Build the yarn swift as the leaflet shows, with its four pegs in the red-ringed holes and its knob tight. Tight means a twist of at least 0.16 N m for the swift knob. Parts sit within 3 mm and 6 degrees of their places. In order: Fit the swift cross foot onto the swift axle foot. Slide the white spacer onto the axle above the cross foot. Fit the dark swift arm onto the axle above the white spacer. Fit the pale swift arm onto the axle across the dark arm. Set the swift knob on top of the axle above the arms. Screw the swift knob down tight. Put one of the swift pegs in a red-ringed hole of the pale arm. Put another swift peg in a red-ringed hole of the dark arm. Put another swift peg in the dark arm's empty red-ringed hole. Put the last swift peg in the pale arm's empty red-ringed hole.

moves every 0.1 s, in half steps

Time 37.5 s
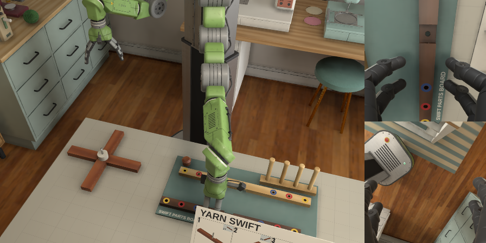C546 R414731577499600494401498483126t518426647i518574647m482574647r482426647e466698628 L524765417500600500472500404053t519535647i518465647m482464647r482536647e526695492

hold
hold
hold
L501506493
L499506492
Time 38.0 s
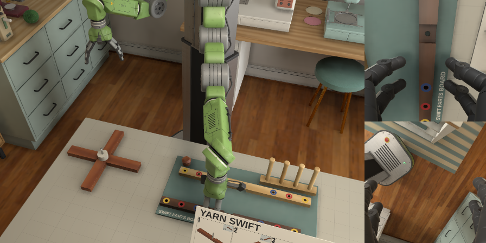C546 R415731577499600494401498483126t518426647i518574647m482574647r482426647e466698628 L525766417500600500472500404053t519535647i518465647m482464647r482536647e526694492

hold
hold
hold
L499526494t500497500i500503500m500503500r500497500e501524511
L501546493t500495500i500505500m500505500r500495500e501526508
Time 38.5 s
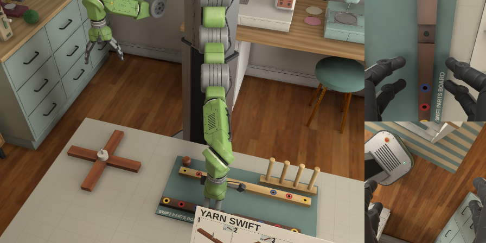C546 R414731577499600494401498483126t518426647i518574647m482574647r482426647e466698628 L524766417500600500472500404053t519535647i518465647m482464647r482536647e526695491

L501556493t500495500m500505500r500495500
L501548493t500496500i500504500m500506500r500494500
L499542494t500494499i500508498m500509498r500491498
L499532494t500499500i500502500m500502500r500497500
L499518494
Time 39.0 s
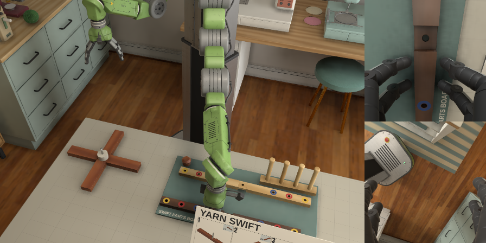C546 R415731577499600494401498483126t518426647i518574647m482574647r482426647e466698628 L524777416500600500472500404037t519527646i518474646m482473646r482526646e526698489

Lm500498501
Lr500501500
hold
Lt500497500i500503500m500504500r500496500
Lt500492500i500508500m500509500r500491500
Lt500497499i500504499m500504499r500496499
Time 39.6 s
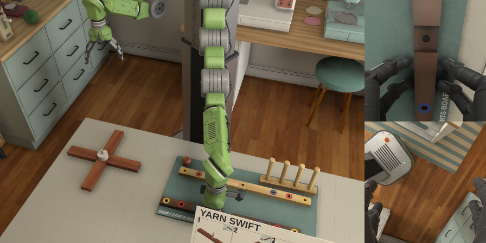C546 R414731577499600494401498483126t518426647i518574647m482574647r482426647e466698628 L525778417500600500472500404035t519525647i518475647m482475647r482525647e526698489

Lt500488497i500517495m500517495r500483495
Lt500497500i500503500m500504500r500496500
Lt500501500i500499500m500500501r500499500
Lt500491497i500515495m500515494r500484494
Lt500480491i500530486m500531485r500470485
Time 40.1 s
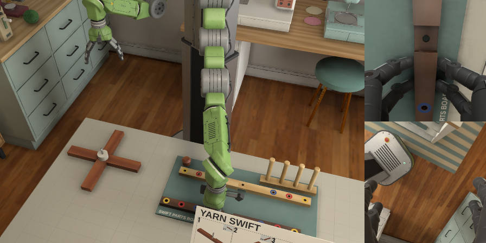C546 R414731577499600494401498483126t518426647i518574647m482574647r482426647e466698628 L525778417500600500472500404027t519522646i518479646m482479647r482521646e526698489

Lt500474488i500538480m500538479r500462479
Li500536481
hold
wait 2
L499482494
L499460494
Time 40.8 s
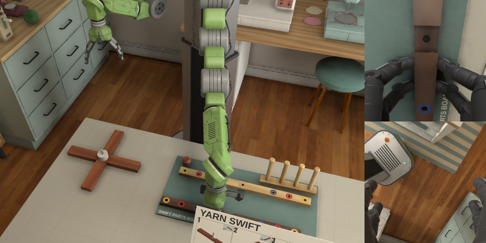C546 R414731577499600494401498483126t518426647i518574647m482574647r482426647e466698628 L524777417500600500472500404023t519520645i518481645m482481646r482520645e526698490

L499444494
L501442496
L501462496
hold
hold
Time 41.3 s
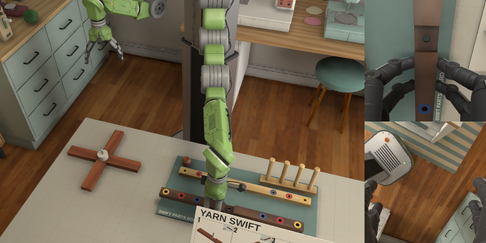C546 R414731577499600494401498483126t518426647i518574647m482574647r482426647e466698628 L525766417500600500472500404023t519520645i518481645m482481645r482520645e526696491

hold
L489484501
L473466511
L447462526
L422474544
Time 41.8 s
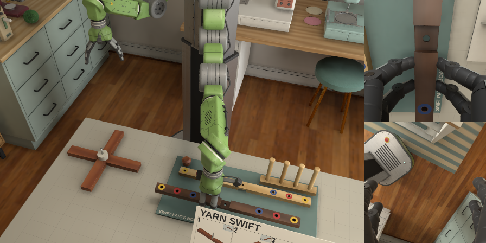C546 R415731577499600494401498483126t518426647i518574647m482574647r482426647e466698628 L521761418500600500472500404023t519520645i518481645m482481645r482520645e524696495

L401482553
L390486559501500498500
L386488561
L385490563
L385490563
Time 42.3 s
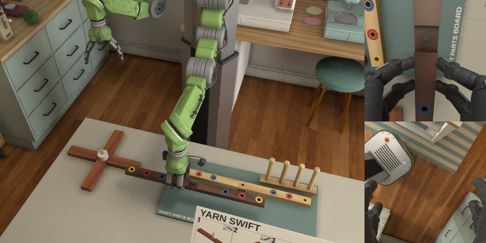C546 R414731577499600494401498483126t518426647i518574647m482574647r482426647e466698628 L495756433501600499472500404023t519520645i518481645m482481645r482520645e514700507

L385490563500502500500
L386490564
L385492563e463496535
L386498564e461496528
L385502563e458496525
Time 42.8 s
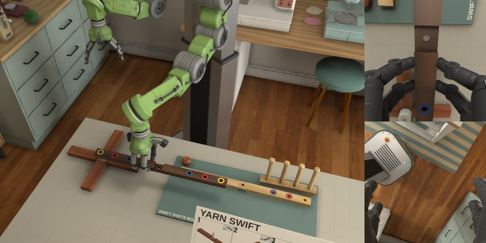C546 R414731577499600494401498483126t518426647i518574647m482574647r482426647e466698628 L463752452501600499471499404023t519520645i518481645m482481645r482520645e504700514

L385504563
L386504561501502498500
L388506563
L385506563
L385506563
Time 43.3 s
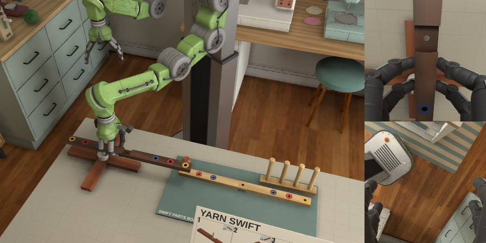C546 R414731577499600494401498483126t518426647i518574647m482574647r482426647e466698628 L433753469502600499470500404023t519520645i518481645m482481645r482520645e490698517

L388508563
L401514556
L417522546
L447532526
L474536509
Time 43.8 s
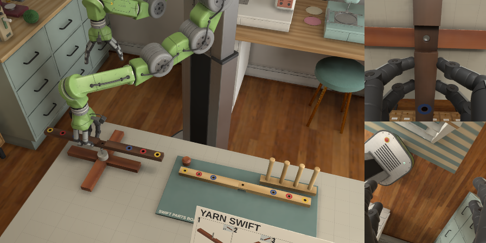C546 R414731577499600494401498483126t518426647i518574647m482574647r482426647e466698628 L411756482503600500470500404023t519520645i518481645m482481645r482520645e475695519

L493526499
hold
hold
hold
hold
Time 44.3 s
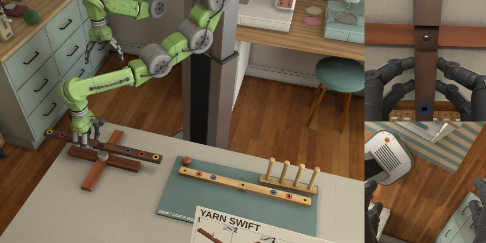C546 R415731577499600494401498483126t518426647i518574647m482574647r482426647e466698628 L409760483502600500470500404023t519520645i518481645m482481645r482520645e475696519

hold
hold
L498500499
hold
hold
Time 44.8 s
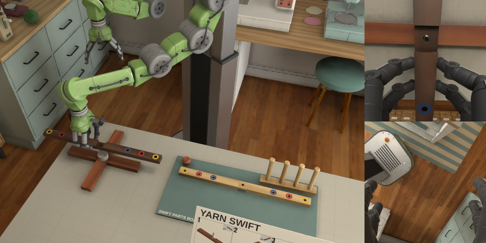C546 R414731577499600494401498483126t518426647i518574647m482574647r482426647e466698628 L409760483502600500470500404023t519520645i518481645m482481645r482520645e475696520

hold
L497506497
L496508499498502499500
L496510499
L498512496
L500514497
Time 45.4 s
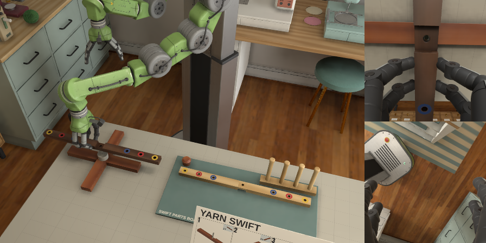C546 R414731577499600494401498483126t518426647i518574647m482574647r482426647e466698628 L408762483502600499470499405023t519520645i518481645m482481645r482520645e475696520

L500516497
L500516497
L500518497
L500522497
L500524497
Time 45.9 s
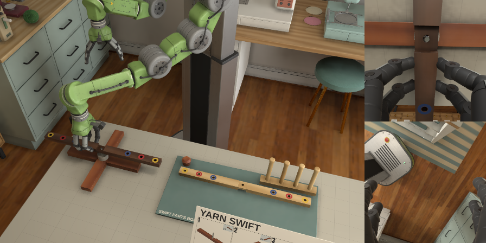C546 R414731577499600494401498483126t518426647i518574647m482574647r482426647e466698628 L409765483502600499470500405023t519520645i518481645m482481645r482520645e474698520

L500524497
L498520496
L498516496
L500512497
hold
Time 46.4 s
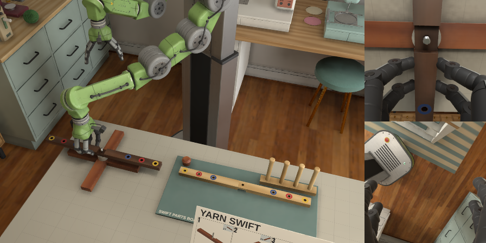C546 R414731577499600494401498483126t518426647i518574647m482574647r482426647e466698628 L409770483502600499470500405023t519520645i518481645m482481645r482520645e474698519

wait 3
L500504497
hold
hold
Lt500487495i500519492m500520492r500480492
L500504497502500501500t500499500i500501500m500501500r500499500
Lt500501500i500499500m500499500r500501500
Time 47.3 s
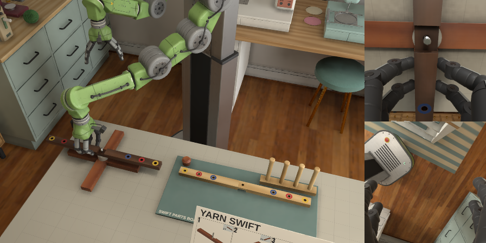C546 R414731577499600494401498483126t518426647i518574647m482574647r482426647e466698628 L409770483502600499470500405026t519521646i518479646m482479646r482521646e474699519

Lt500501500i500499500m500499500r500501500
Lt500502500i500499500m500499500r500501500
Lt500502500i500498500m500498500r500502500
Lt500504500i500496500m500496500r500503500
Lt500502500i500497500m500497500
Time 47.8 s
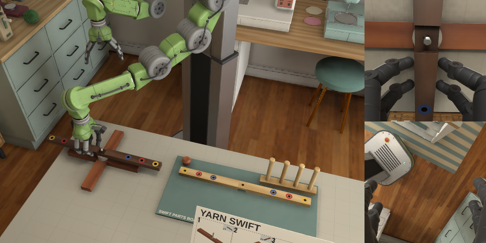C546 R414731577499600494401498483126t518426647i518574647m482574647r482426647e466698628 L409770483502600499470500405032t519524646i518477646m482477646r482524646e474699519

Lt500502500i500496500m500496500r500503500
Lt500502500r500503500
Lt500502501i500497501
Lt500502501m500498501
hold
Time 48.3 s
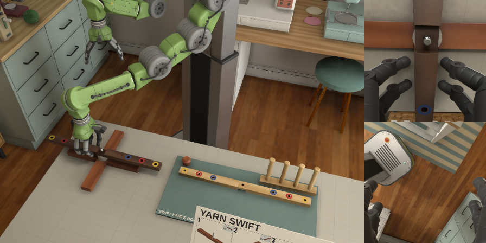C546 R414731577499600494401498483126t518426647i518574647m482574647r482426647e466698628 L409770483502600499470500405040t519528647i518472647m482472647r482528646e474699519

Lm500499500
Lr500501501
L500490497
L500466497
L506448490496500505500
L522442480488500511500
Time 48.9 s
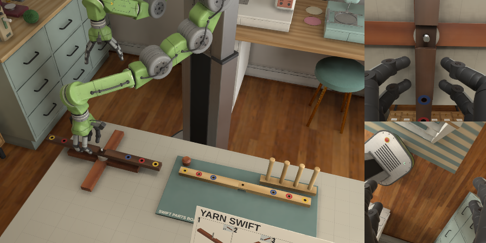C546 R414731577499600494401498483126t518426647i518574647m482574647r482426647e466698628 L409764483500600498470498405041t519528647i518471647m482472646r482529647e476698520

L545448462478500520500
L566456443470500530500
L582466427463500535500
L589474418460500532500
L593484411460498526500
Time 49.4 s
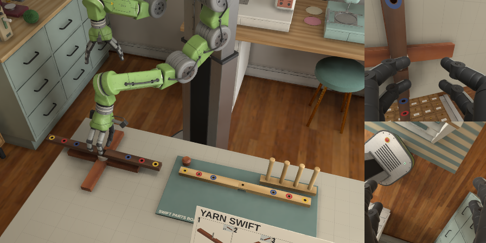C546 R415731577499600494401498483126t518426647i518574647m482574647r482426647e466698628 L425752468476593472474466410041t519528647i518471647m482472646r482529647e500711529

L594492406464498522500
L595498405467498514500
L595502408470496508500
L602504413476496501500
L608510418481496495500
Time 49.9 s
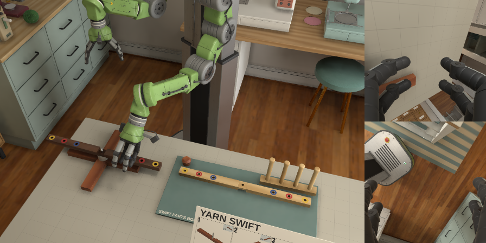C546 R414731577499600494401498483126t518426647i518574647m482574647r482426647e466698627 L450750445467579448481440422041t519528647i518471647m482472646r482529647e516718536

Re506502505 L614512429489494488500e527498512
L618514443496494483500
L624514458504494480500
L627516476512494479500
L630516491519494477500
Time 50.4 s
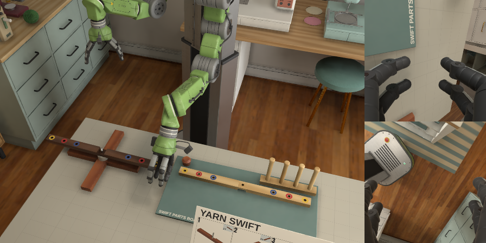C546 R414731577499600494401498483126t518426647i518574647m482574647r482426647e466699627 L481752433480581446476442422041t519528647i518471647m482472646r482529647e521717535

L630516504525496479500
L629516514531496482500
L628516521534498484500
L625518529537498484500
L624520533540498486500
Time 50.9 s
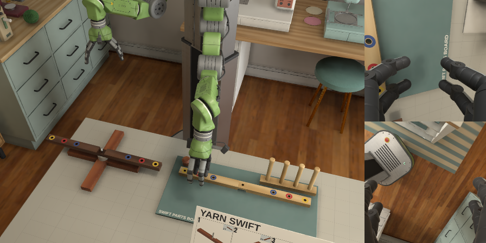C546 R415731577499600494401498483126t518426647i518574647m482574647r482426647e466699627 L512755437492593465471464411041t519528647i518471647m482472646r482529647e525714531

L617524535542500488500
L608532533542500491500
L586540528535500493500
L556544518524498496500
L526538509514500499500
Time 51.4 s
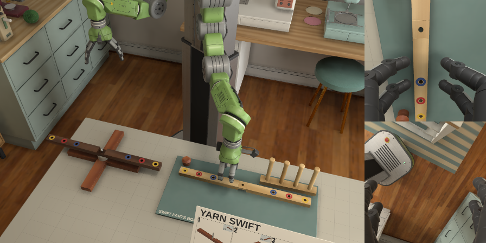C546 R415731577499600494401498483126t518426647i518574647m482574647r482426647e466699627 L539764448499600497470497405041t519528647i518471647m482472646r482529647e530709523

L509522502507500498500
hold
hold
hold
L501524496
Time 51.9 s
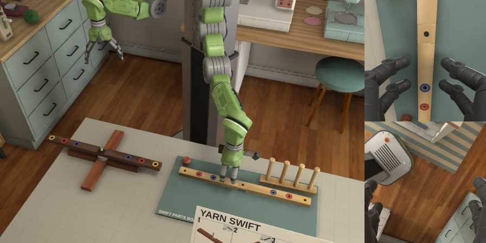C546 R414731577499600494401498483126t518426647i518574647m482574647r482426647e466699627 L540766448500600500470500405041t519528647i518471647m482472646r482529647e530709522

L501544496
L501554496
L499548494
L498540496
L498530499
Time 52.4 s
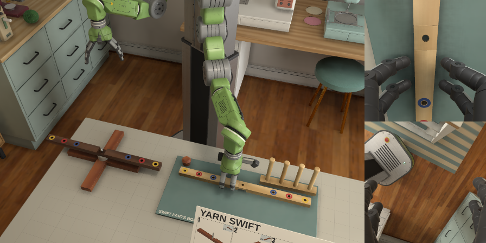C546 R415731577499600494401498483126t518426647i518574647m482574647r482426647e466699627 L541776448500600500470500405041t519528647i518471647m482472646r482529647e530712522

L500518497
hold
hold
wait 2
Lt500497500i500503500m500502500r500496500
Lt500492500i500509500m500508500r500491500
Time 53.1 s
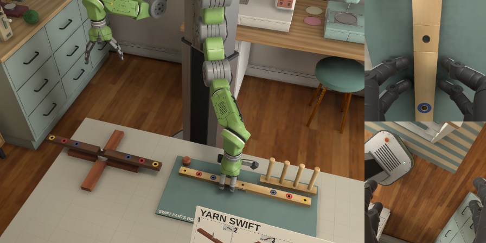C546 R414731577499600494401498483126t518426647i518574647m482574647r482426647e466699627 L540778448500600500470500405038t519527647i518473647m482472646r482527647e530713522

Lt500497500i500502500m500502500r500498499
Lt500492498i500512497m500512497r500487496
Lt500498500i500502500m500501500r500497500
Lt500496500i500504500m500504500r500500501
Lt500493498i500511497m500510498r500490497
Lt500482493i500527489m500526490r500474489
Lt500474487i500538479m500537480r500462479
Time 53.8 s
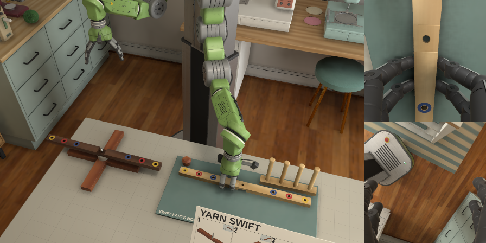C546 R414731577499600494401498483126t518426647i518574647m482574647r482426647e466699627 L540778448500600500470500405026t519521646i518479646m482479646r482521646e530713522

L501504496500498500500t500475488i500535481m500534482r500465481
Lt500477489i500534482m500533483r500466482
L500502497i500533483r500467483
L500502497
hold
hold
hold
L501502496
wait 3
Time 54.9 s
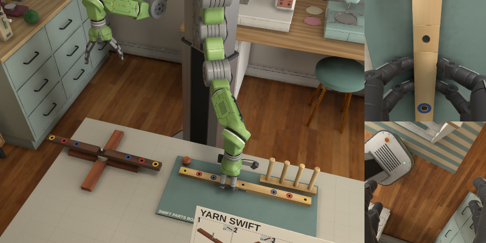C546 R414731577499600494401498483126t518426647i518574647m482574647r482426647e466699627 L541778448500600500471500404023t519520646i518480646m482480646r482520646e530713523

L500480497
L500458497
L499442494
L500444497
L500460497
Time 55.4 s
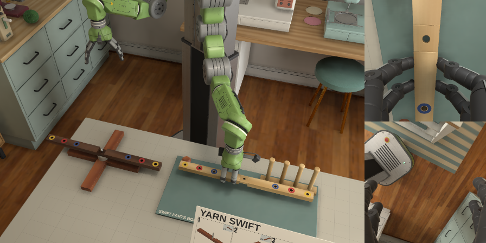C546 R414731577499600494401498483126t518426647i518574647m482574647r482426647e466699627 L541767448500600499471499404023t519520646i518480646m482480646r482520646e530710523

L500488497
hold
hold
hold
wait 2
L498504499
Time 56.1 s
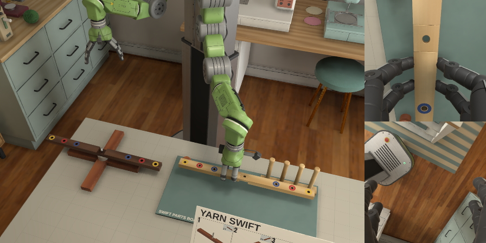C546 R414731577499600494401498483126t518426647i518574647m482574647r482426647e466699627 L541766448500600500471500404023t519520646i518480646m482480646r482520646e530709522

hold
hold
hold
L490484499498504499500
L476468504498510499500
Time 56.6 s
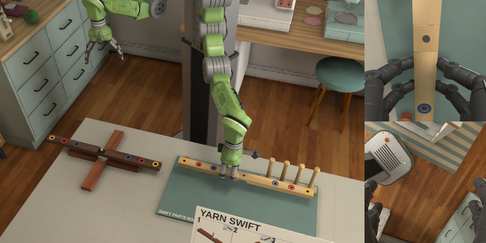C546 R415731577499600494401498483126t518426647i518574647m482574647r482426647e466699627 L539763449500600499469499405023t519520646i518480646m482480646r482520646e530709523

L449466512501522498500
L421478523501532498500
L399484530501540498500
L390488535500544500500
L384490539502546501500
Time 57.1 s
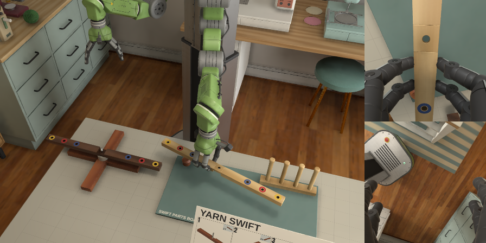C546 R414731577499600494401498483126t518426647i518574647m482574647r482426647e466699627 L517758456501600499441500419023t519520646i518480646m482480646r482520646e525708529

L384490542502546501500
L386490540500546500500
L386490540500544500500
L384492542502544501500
L383494543502544501500
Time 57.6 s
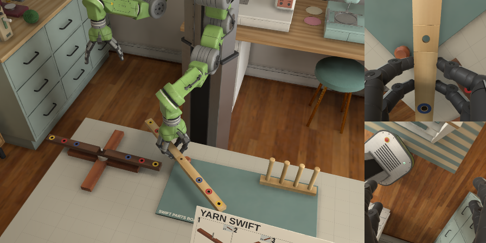C546 R415731577499600494401498483126t518426647i518574647m482574647r482426647e466699627 L490755466501600499416501446023t519520646i518480646m482480646r482520646e520706534

L382498542502546501500
L383502540502546501500
L383506540502546501500
L383508540500546503500
L382508542500546503500
